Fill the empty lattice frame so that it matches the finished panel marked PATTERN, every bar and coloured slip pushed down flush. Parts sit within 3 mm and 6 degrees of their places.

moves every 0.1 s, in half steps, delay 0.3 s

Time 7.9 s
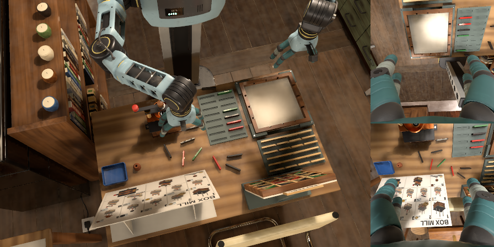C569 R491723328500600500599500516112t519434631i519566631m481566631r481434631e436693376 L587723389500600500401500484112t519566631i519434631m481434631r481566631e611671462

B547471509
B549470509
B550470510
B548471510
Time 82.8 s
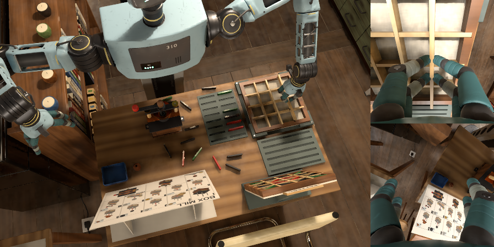C569 R389722323500600500573500568112t519434631i519566631m481566631r481434631e346701377 L606800391500600500598500522000t519507630i519491630m481491631r481507630e590690442

L500508504
L499506502
L499508502
L499508502
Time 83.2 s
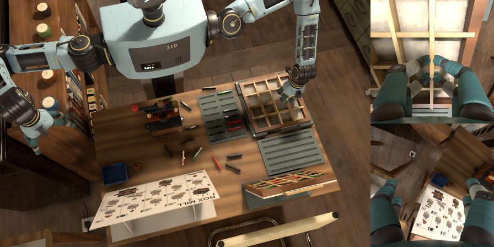C569 R389722323500600500573500568112t519434631i519566631m481566631r481434631e346701377 L606802391500600500598500522000t519507630i519491630m481491631r481507630e591691440

L499510502
L499512502
L501510503
L501506503
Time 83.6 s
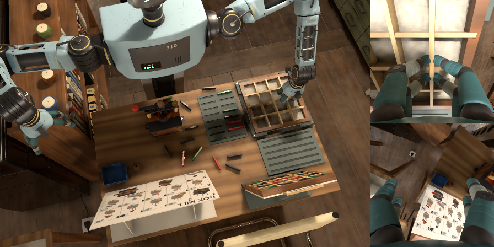C569 R389722323500600500573500568112t519434631i519566631m481566631r481434631e346701377 L605803391500600500598500522000t519507630i519491630m481492631r481508630e591691440

hold
hold
hold
L502500501
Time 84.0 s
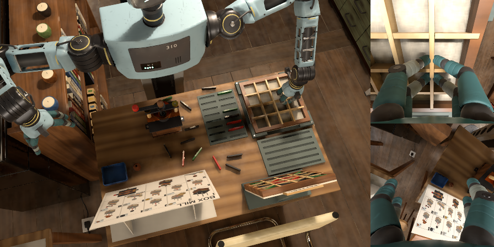C569 R389722323500600500573500568112t519434631i519566631m481566631r481434631e346701377 L605804391500600500598500522000t519507630i519491630m481492631r481508630e591692439

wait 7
Lt500475484i500541463m500542462r500461466
L499500502t500485492i500527483m500527482r500475484
Lt500499499i500503499m500503499r500497499
Lt500502500i500498500m500498500r500502500
L499502502t500504500i500496500m500496500r500504500
Lt500506500i500495500m500494500r500506500
Lt500507501i500494500m500493500r500507500
Lt500504501i500496500m500496500r500505500
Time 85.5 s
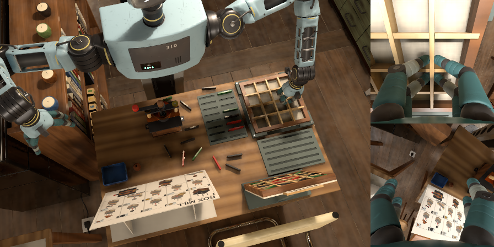C569 R389722323500600500573500568112t519434631i519566631m481566631r481434631e346701377 L606804391500600500598500522005t519510630i519489631m481489631r481510631e591692439

Lt500502501
L500498500
hold
hold
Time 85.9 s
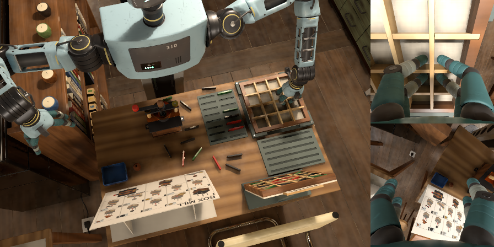C569 R389722323500600500573500568112t519434631i519566631m481566631r481434631e346701377 L606805391500600500598500522016t519516631i519484631m481484631r481516631e592692439

hold
L497480501500498500500
L490460494500494500500
L468444468500482500500
L441442440500466500500
L412454410500446500500
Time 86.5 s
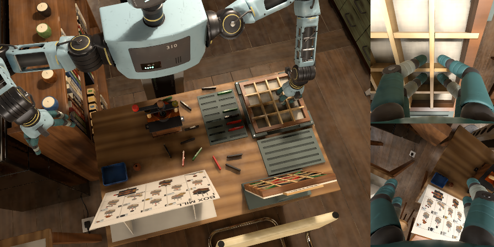C569 R389722323500600500573500568112t519434631i519566631m481566631r481434631e346701377 L605803391500600500598500522017t519516631i519484631m481484631r481517631e591692439

L393472391499430502500
L382486379499416502500
L378494374499406502500
L378496374500400500500
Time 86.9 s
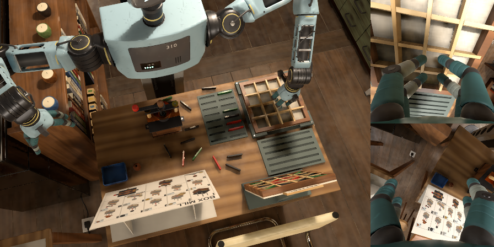C569 R389722323500600500573500568112t519434631i519566631m481566631r481434631e346701377 L596795381500600500591500542017t519516631i519484631m481484631r481517631e591690440

L376498373500396500500
L376498373498398499500
L375498375497402501500e493584356
L377500376497410501500
